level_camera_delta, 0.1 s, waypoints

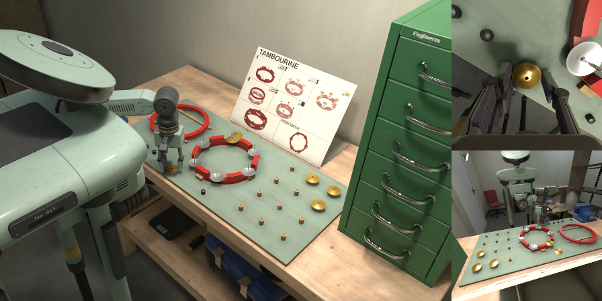R -165 891 1060, 0 100 0, 99 0 -14, 42. Base. Camera 929, 1 62 79, 100 -1 0

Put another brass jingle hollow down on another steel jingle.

R501496500500499499497 B499500500
